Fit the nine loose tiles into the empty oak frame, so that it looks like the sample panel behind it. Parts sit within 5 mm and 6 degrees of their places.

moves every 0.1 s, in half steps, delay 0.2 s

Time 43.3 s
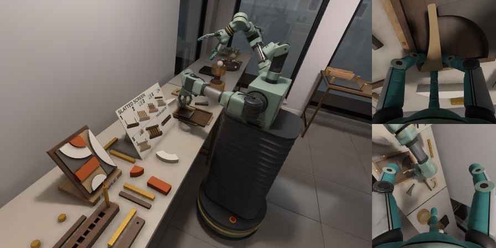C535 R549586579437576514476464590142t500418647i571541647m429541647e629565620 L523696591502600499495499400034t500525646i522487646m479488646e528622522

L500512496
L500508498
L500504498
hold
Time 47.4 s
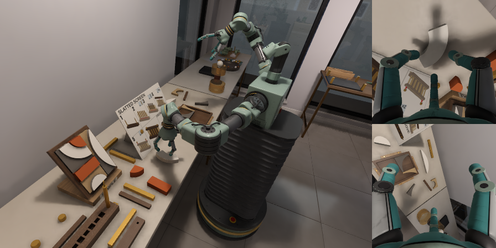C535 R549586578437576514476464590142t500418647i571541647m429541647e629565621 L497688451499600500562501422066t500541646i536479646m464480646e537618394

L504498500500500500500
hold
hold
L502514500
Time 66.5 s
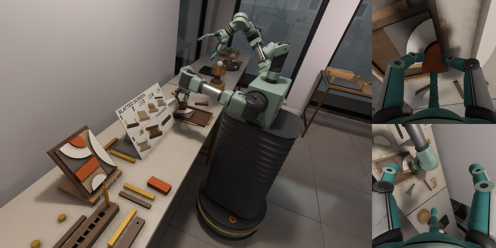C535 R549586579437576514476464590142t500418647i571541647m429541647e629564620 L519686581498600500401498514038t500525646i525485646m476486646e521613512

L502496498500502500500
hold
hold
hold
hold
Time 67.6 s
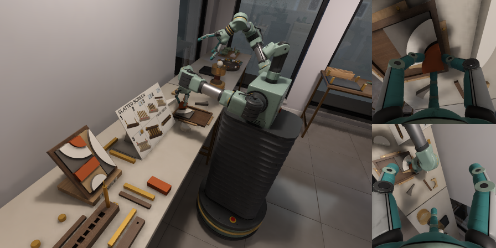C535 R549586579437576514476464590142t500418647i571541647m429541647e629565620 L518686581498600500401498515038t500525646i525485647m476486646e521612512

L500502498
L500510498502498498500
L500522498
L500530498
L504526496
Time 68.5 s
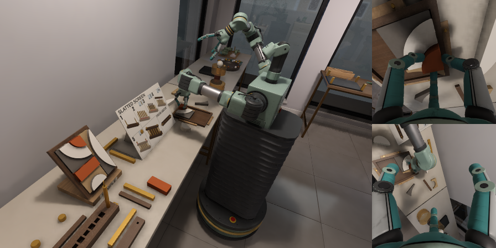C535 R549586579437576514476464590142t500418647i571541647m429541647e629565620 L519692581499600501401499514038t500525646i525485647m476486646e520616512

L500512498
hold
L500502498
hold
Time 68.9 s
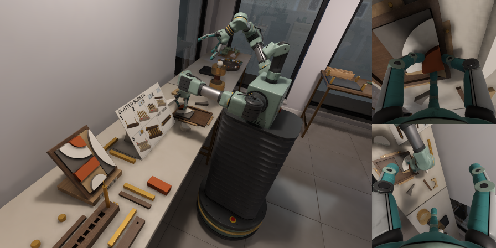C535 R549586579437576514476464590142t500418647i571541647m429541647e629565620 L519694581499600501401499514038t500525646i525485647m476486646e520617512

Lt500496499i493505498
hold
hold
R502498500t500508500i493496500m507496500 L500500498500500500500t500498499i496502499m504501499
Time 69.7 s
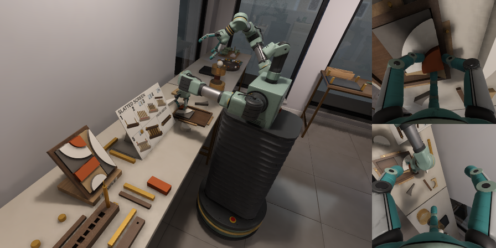C535 R550586579437576514476464590128t500428647i562536647m438536647e629565621 L519694581500600500401500514040t500526646i525484646m475485647e521618512

Rt500505500i491495500m509495500 L502492496i503498500
Rt500506500i490494500m510494500 L501472492502500504500
Rt500507500i490494500m510494500 L499448484505500508500t500502500
Rt500508500i490494500m510494500 L493430458507500514500i499501500
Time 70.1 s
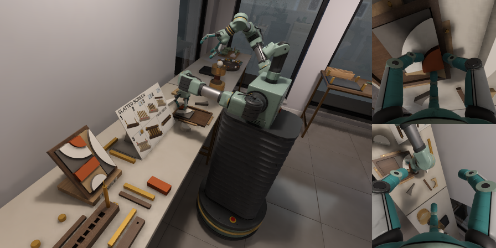C535 R550586579437576514476464590106t500436647i552530647m448530647e629565621 L519694581500600500401499514045t500529646i527483646m473484646e521618512

Rt500508500i490494500m510494500 L487428429507500517500
Rt500508500i490494500m510494500 L478440397508500521500t500501500
Rt500508500i490494500m510494500 L473456382510500523500
Rt500508500i489494500m511494500 L470474372510500525500
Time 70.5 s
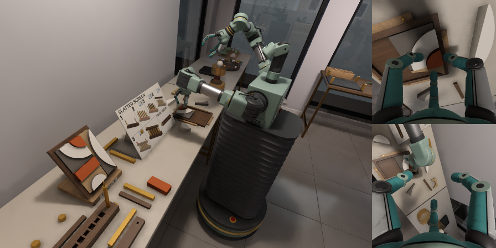C535 R550586579437576514476464590081t500446647i539523647m461523647e629565621 L517684574491600504401491514046t500531646i527483646m473484646e517609505

Rt500511500i495497500m505497500 L472484370510500525500
Rt500512500i495497500m505497500 L472490370510500523500
Rt500512500 L474494370510500523500
Rt500502499i494497498m506497498 L472494370510500523500
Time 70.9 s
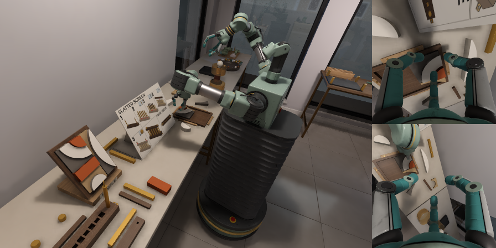C535 R550586579437576514476464590057t500458647i530517647m470517647e629565621 L511680553477597510404476513047t500531646i527484646m473484646e510602485

Rt500508497i486492495m514492495 L472494368508500525500
Rt500503499i498499499m502499499 L472494370508500525500
Rt500508499i494497498m506497498 L472494370508500525500
Rt500500502i507504503m493504503 L474496374510498523500
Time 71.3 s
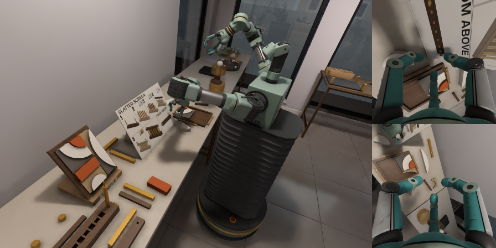C535 R550586579437576514476464590036t500468645i520512644m480512644e629565621 L506679532464592516408462511047t500531646i527484646m473484646e508602462

L475496382510498523500
L480496399507500519500e531528381
L484496423505500516500
L490496453
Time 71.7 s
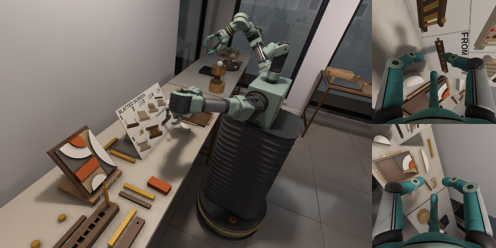C535 R550586579437576514476464590043t500469647i525515647m475515647e629565621 L501678511451585521414449508047t500531646i527484646m473484646e510606437

hold
hold
hold
hold
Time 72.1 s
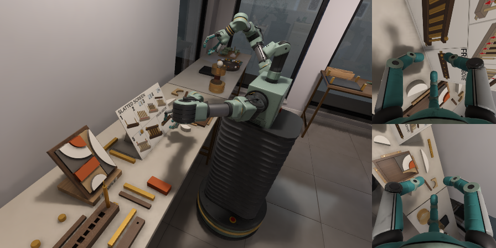C535 R550586579437576514476464590045t500469647i526515647m474515647e629565621 L499678503447582522417445507047t500531646i527484646m473484646e515609425

hold
hold
L504496502
L504496504
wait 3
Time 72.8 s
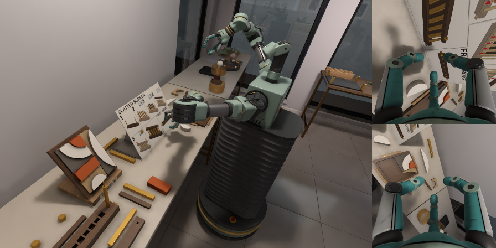C535 R550586579437576514476464590045t500469647i526515647m474515647e629565621 L499678503447582522417445507047t500531646i527484646m473484646e515609425

hold
R502502502
R495522516496506496500
R483560541489514489500
R473614570480524479500e484562533
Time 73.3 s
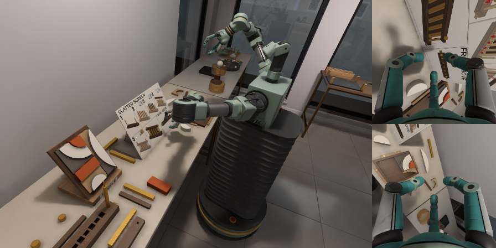C535 R550586579437577514476464590045t500469647i526515647m474515647e629565621 L499678503447582522417445507047t500531646i527484646m473484646e514609425

R469670599472534472500e485586545
R479724616467544462500e488606555
R503766622465552457500e494620559
R535792616466554452500e500630556
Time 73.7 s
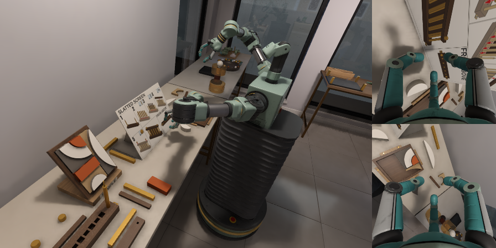C535 R545607591449585513486477596045t500469647i526515647m474515647e627573626 L499678503447582522417445507047t500531646i527484646m473484646e514609425

R568800601470554450500e510634551
R592782581474550452500e515624541
R605746558481544455500e518606531
R601694538485536465500e522584522
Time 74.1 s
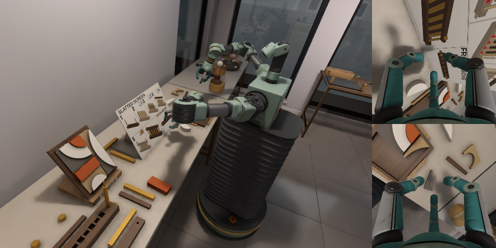C535 R551656610478597506514497599045t500469647i526515647m474515647e627593636 L499678503447582522417445507047t500531646i527484646m473484646e515609425

R580632520490524475500
R549572508495514486500
R522528502
hold
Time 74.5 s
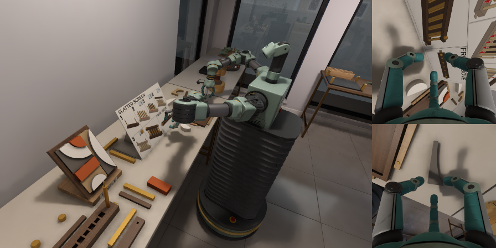C535 R567687616498600500532500595045t500469647i526515647m474515647e631609640 L499678504447582522417445507047t500531646i527484646m473484646e515609425

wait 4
R500496498
hold
hold
hold
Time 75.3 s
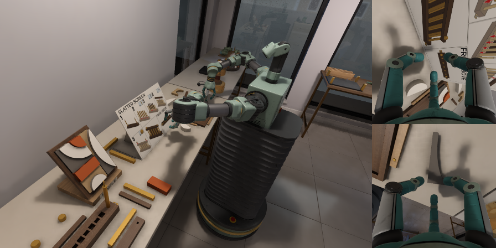C535 R568689616500600500534500594045t500469647i526515647m474515647e632611641 L499678503447582522417445507047t500531646i527484646m473484646e515609425

R500522500
R498544500
R500556500
R500548500t500505500i496497500m504497500
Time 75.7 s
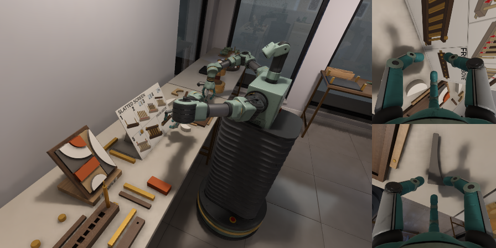C535 R568691616500600500534500594045t500469647i526515647m474515647e631611640 L499678503447582522417445507047t500531646i527484646m473484646e515609425

R502536500t500506500i495497500m505497500
R502524500t500506500i495497500m505497500
R502512500t500506500i495497500m505497500
Rt500501499i498499499m502499499
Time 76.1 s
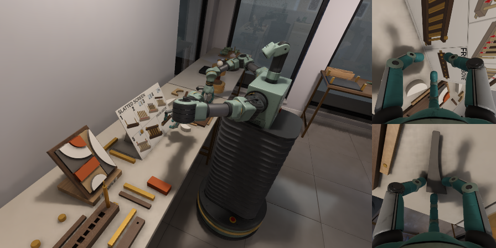C535 R568699616500600500534500594037t500474647i523513647m477513647e630616640 L499678503447582522417445507047t500531646i527484646m473484646e515609425

Rt500504498i494496497m506497497
R502502500t500506497i491495496m509495496
Rm508496497
hold
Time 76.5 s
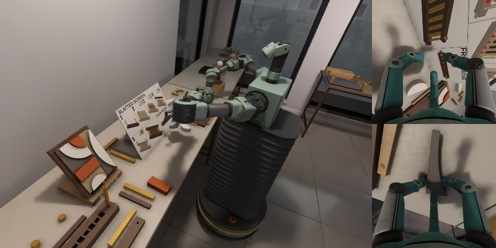C535 R568700616500600500534500594034t500475646i522513647m478512647e630617640 L499678503447582522417445507047t500531646i527484646m473484646e515609425

Ri492495497
hold
R502498500
R502496500
R502486500
R502470500
R502438498
R502416498 L504496500500500502500
R502428498
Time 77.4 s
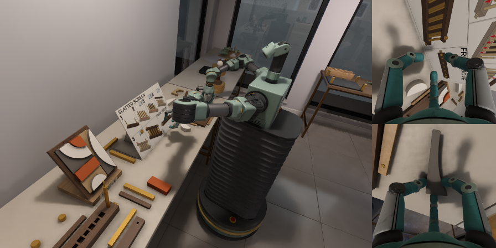C535 R568699616500600500534500594034t500476646i522513647m478512647e630616640 L499678504447582522417445507047t500531646i527484646m473484646e515609425

hold
R502484500
L500498500
hold
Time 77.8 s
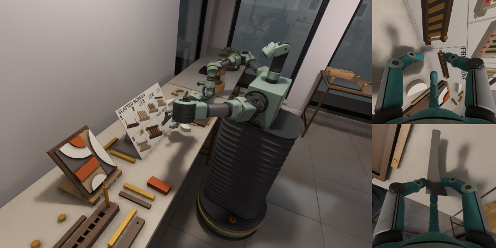C535 R568688616500600500534500594034t500476646i522513647m478512647e631610640 L499678503447582522418444507047t500531646i527484646m473484646e514609425

hold
R502490468500508500500
R499486434500518500500
R496484396500528500500
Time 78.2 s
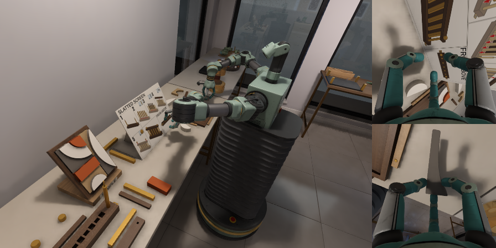C535 R568688616500600500534500594034t500476646i522513647m478512647e631610640 L499678504447582522417444507047t500531646i527484646m473484646e514609425

R497490376502532500500
R496494364502534500500
R496500362500536500500
R496506366500536500500t500505499m509497497
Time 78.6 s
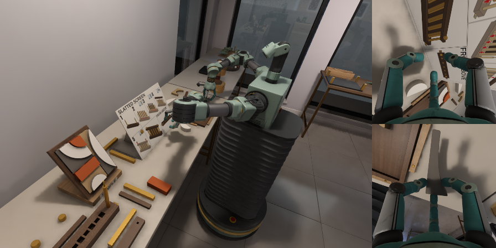C535 R567686602500600500546500589034t500476646i522513647m478512647e625610638 L499678504446582522418444507047t500531646i527484646m473484646e514609425

R497514376500534500500
R499526402500526502500
R501532434498520502500
R503526466
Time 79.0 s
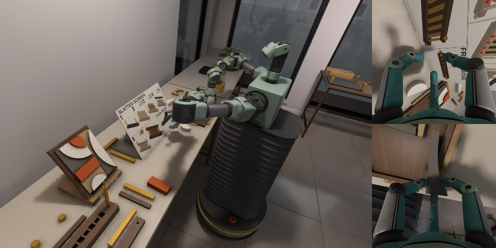C535 R566687580500600501562499578034t500475647i522512647m479512647e610613631 L499678503447582522417444507047t500531646i527484646m473484646e514609425

R503514486498506500500
hold
hold
hold
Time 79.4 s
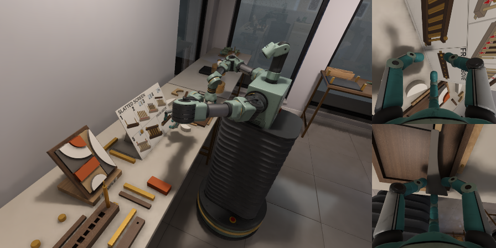C535 R566692571500600500569500572034t500475647i522512647m479513647e604618628 L499678503447582522417444507047t500531646i527484646m473484646e514609425

hold
hold
R504498502
R504498504
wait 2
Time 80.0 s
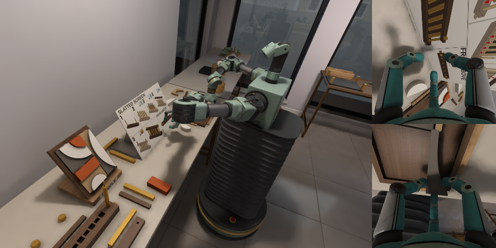C535 R565692571500600500569500572034t500475647i522512647m479513647e604618628 L499678503447582522417444507047t500531646i527484646m473484646e514609425

Rt500505498i491496497m507496498
hold
hold
R502502500500502502500
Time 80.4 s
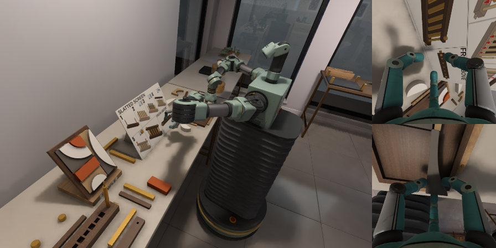C535 R566692572500600500569500572034t500475647i522513647m479512647e605618628 L499678503447582522417444507047t500531646i527484646m473484646e514609425

R502508498498504502500
R502512498
R502514500
R500512502500500502500
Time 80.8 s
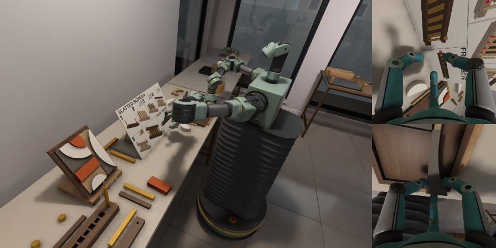C535 R565693571499600500570500571034t500476647i522513647m478512647e605619628 L499678503447582522417444507047t500531646i527484646m473484646e514609425

R498510502
R500510502
R502514500m508497497
R504516500
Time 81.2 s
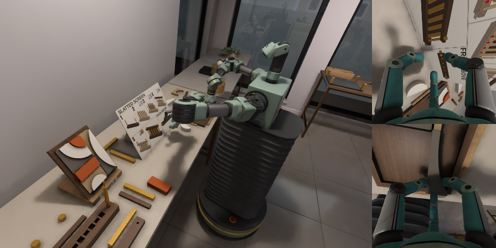C535 R565695572499600500570501571034t500476647i522513647m478512647e605621628 L499678503447582522417444507047t500531646i527484646m473484646e514609425

R504516498
R504510500
hold
hold
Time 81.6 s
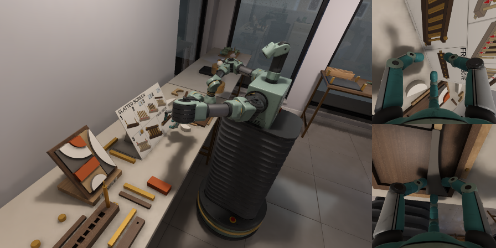C535 R565698571499600500570501571034t500476647i522513647m479512647e605623628 L499678503447582522417444507047t500531646i527484646m473484646e514609425

Rt500504499i494497498m506498498
R502498500t500501499i498499499m502499499
Rt500499500i501500500m499500500
R502492500t500498500i502501500m498501500
R502470500t500497500i502502500m497502500
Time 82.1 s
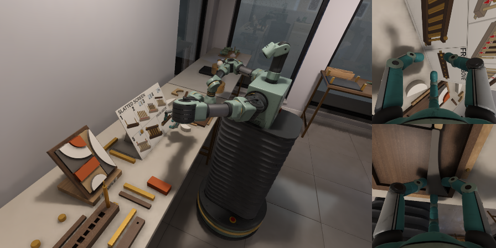C535 R565699571499600500570501571034t500475647i523513647m479512647e605623628 L499678503447582522417444507047t500531646i527484646m473484646e514609425

R504442504502500502500t500497500i502502500m497502500
R508418525508500505500
R516408551515500509500t500497500i503501500m497502500
R524420582521500512500t500495500i504502499m495503500
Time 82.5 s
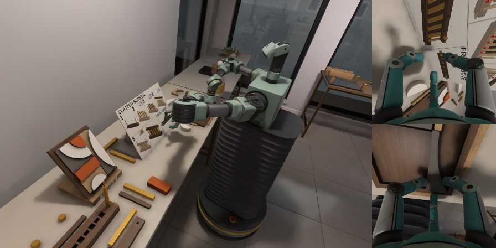C535 R565695572498600500570501571041t500472647i525515647m476514647e605620628 L499678503447582522417444507047t500531646i527484646m473484646e514609425

R530442608523500514500t500495500
R533466624523500514500
R534480632523500514500i501501500
R536488634525500514500
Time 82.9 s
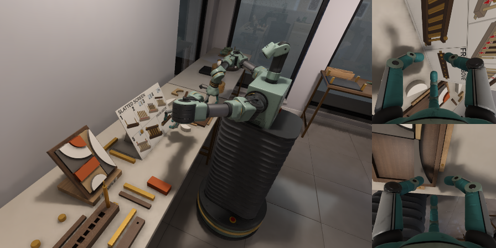C535 R568682583492599510570498571050t500467647i529516646m471517647e613608633 L499678503447582522417444507047t500531646i527484646m473484646e514609425

R536492634525500516500
R536494632525500516500
R534494632525500516500
R534494632525500514500
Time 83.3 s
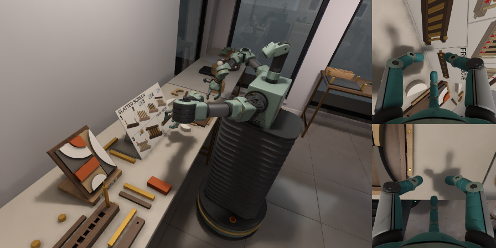C535 R573679606484596523571495571053t500466647i529517646m470517647e631605640 L499678504447582522417444507047t500531646i527484646m473484646e514609425

R534494634525502514500e603508514
R536496634525502514500e599514509
R536496634525500516500e596520503
R534496628525500514500
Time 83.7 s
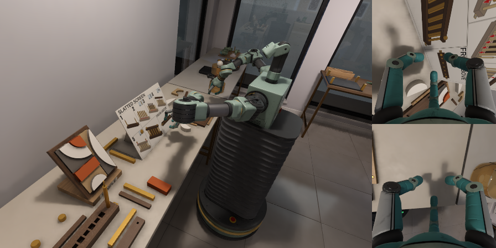C535 R578679628475590536571491570053t500466647i529517646m470517647e650606643 L499678504447582522417444507047t500531646i527484646m473484646e514609425

R533494622523500514500
R528494604521500512500
R522496583517500511500
R514496551
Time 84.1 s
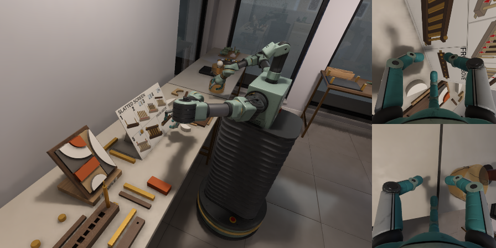C535 R583678651468582548572488568053t500466647i529517646m470517647e666609644 L499678504447582522418444507047t500531646i527484646m473484646e514609425

hold
hold
hold
L502498498
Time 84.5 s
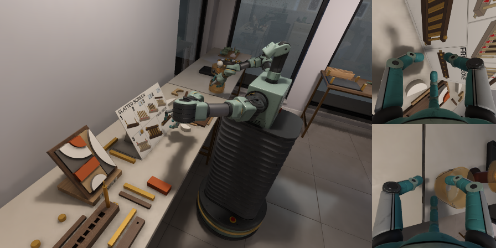C535 R586678662465577554573487567053t500466647i529517646m470517647e673612643 L499678504446582522418444507047t500531646i527484646m473484646e514609425

hold
hold
hold
R500498494
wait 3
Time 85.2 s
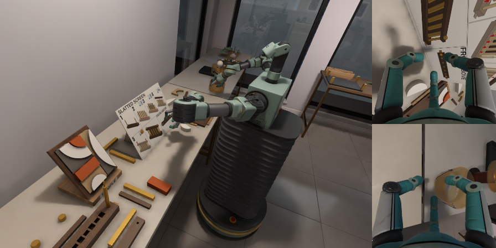C535 R586678662465576554573486567053t500466647i529517646m470517647e673612643 L499678504446582522418444507047t500531646i527484646m473484646e514609425

hold
B500499503
B500496513
B500491528
B501486543
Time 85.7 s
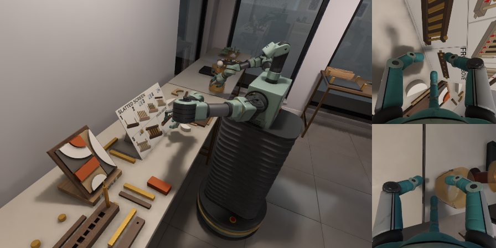C535 R585678662465576554573486567053t500466647i529517646m470517647e672612643 L499678503446582522417444507047t500531646i527484646m473484646e515609425

B501482554
B501479564
B501477570
B502476574
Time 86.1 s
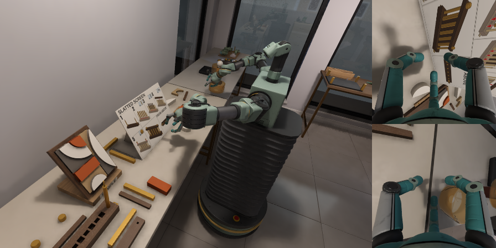C535 R570678659459576550565486575053t500466647i529517646m470517647e659612651 L502678492444582516417444498047t500531646i527484646m473484646e527609416

B502477574
B502478571
B501480564
B501482555
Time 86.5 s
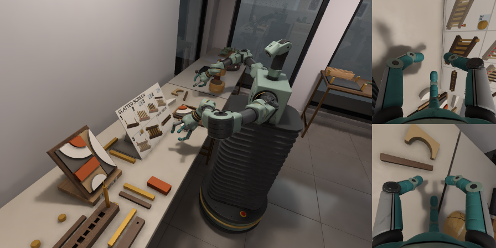C535 R543678651449576539547487587053t500466647i529517646m470517647e631612661 L512678473442582503420444480047t500531646i527484646m473484646e552609404

B500486543
B500490530
B500495515
hold
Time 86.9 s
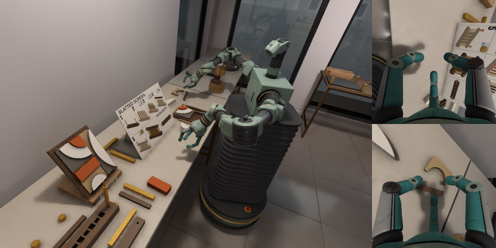C535 R523678640443577530532487594053t500466647i529517646m470517647e608612665 L522678460443582494424444467047t500531646i527484646m473484646e573609398

hold
hold
hold
hold
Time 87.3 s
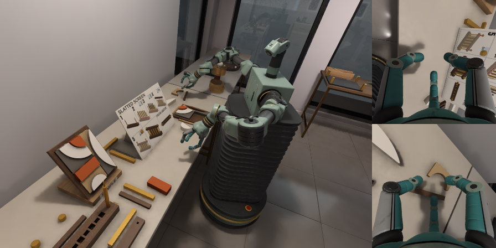C535 R520678638442576529530486595053t500466647i529517646m470517647e605612665 L524678458443582492425444465047t500531646i527484646m473484646e577609398

R495498511491506496500t500502500i499499500m502499500
R485500522483514490500t500502499i498499499m502499499
R475500533476522486500t500506498i494496498m507496498
R468500538471526482500t500501500i500500501m501500500
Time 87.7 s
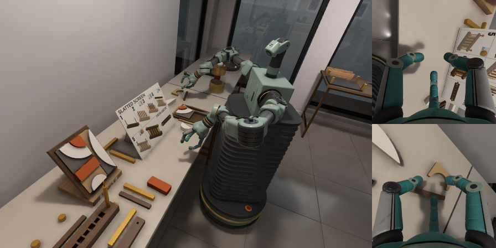C535 R520678638443577529530487594052t500466647i529517646m470517647e605612665 L524678458443582492425444465047t500531646i527484646m473484646e577609398

R467500542469528481500t500503500i497498500m503498500
R466500543470530479500t500501501i499500501m500500501
R466504543470532479500t500502500i497498500m503498500
R466506543473532478500t500499500i501500500m499500500
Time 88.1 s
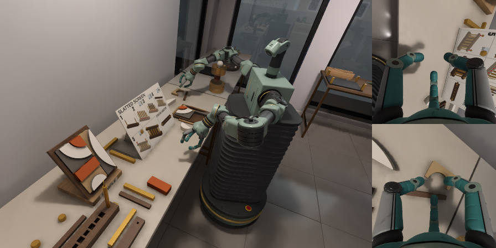C535 R515679644455586523542498591045t500469646i527515646m474515646e602611664 L524678458443582492425444465047t500531646i527484646m473484646e577609398

R468508543474534476500t500500501i500500501m500500501
R469510541476534477500i501501500
R469514541476534475500
R470518539479534474500
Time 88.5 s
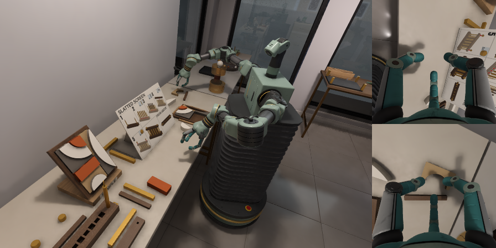C535 R510681652470594515558505581043t500470646i525514646m475514646e594610661 L524678458443582492425444465047t500531646i527484646m473484646e577609398

R472524535481534475500t500500499
R474528530483534476500m500500499
R482530523486530478500
R489526513489524481500
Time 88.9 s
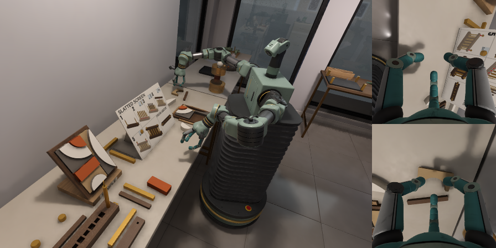C535 R505684658487599507574505567043t500471647i526515646m475515647e582612653 L524678458443582492425444465047t500531646i527484646m473484646e577609398

R497518505494516488500
hold
hold
hold
